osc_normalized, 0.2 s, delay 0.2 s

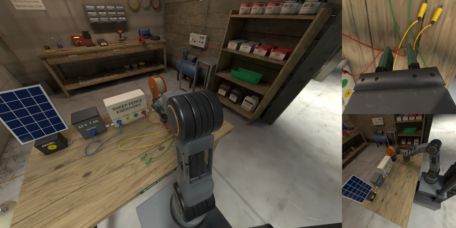R 436 -160 84, 10 -41 -91, -98 -21 -1, 33. Base. Camera 10 121 601, 63 -41 -66, -55 -84 0

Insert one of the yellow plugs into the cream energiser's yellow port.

[-0.119, -0.204, -0.033, 0.006, -0.005, -0.266, 0.31, 0.000, 0.000, 0.000]
